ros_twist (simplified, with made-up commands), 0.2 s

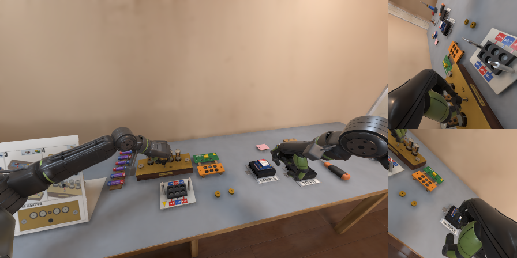R 480 -196 977, -1 -1 -100, 86 51 -1, 17, tips 17 24 106, 17 70 108, 6 44 74, -10 41 66, -22 39 60. L 531 248 881, 40 15 -91, -39 92 -2, 7, tips 15 -30 124, 16 -60 126, 7 -45 63, -10 -43 56, -22 -42 51. Base. Camera 110 19 1327, 84 18 -52, 21 -98 0

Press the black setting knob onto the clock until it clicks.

right_twist: {linear: {x: 0.000, y: 0.000, z: 0.000}, angular: {x: 0.00, y: 0.00, z: 0.00}}
right_gripper: {position: 0.018}
right_thumb: {thumb_x: 0.000, thumb_y: 0.000, thumb_z: 0.000}
right_index: {index_x: 0.000, index_y: 0.000, index_z: 0.000}
right_middle: {middle_x: 0.000, middle_y: 0.000, middle_z: 0.000}
right_ring: {ring_x: 0.000, ring_y: 0.000, ring_z: 0.000}
right_little: {little_x: 0.000, little_y: 0.000, little_z: 0.000}
left_twist: {linear: {x: 0.001, y: 0.001, z: -0.026}, angular: {x: 0.00, y: 0.00, z: 0.00}}
left_gripper: {position: 0.000}
left_thumb: {thumb_x: 0.000, thumb_y: 0.000, thumb_z: 0.000}
left_index: {index_x: 0.000, index_y: 0.000, index_z: 0.000}
left_middle: {middle_x: 0.000, middle_y: 0.000, middle_z: 0.000}
left_ring: {ring_x: 0.000, ring_y: 0.000, ring_z: 0.000}
left_little: {little_x: 0.000, little_y: 0.000, little_z: 0.000}
cmd_vel: {linear: {x: 0.000, y: 0.000}, angular: {z: 0.00}}
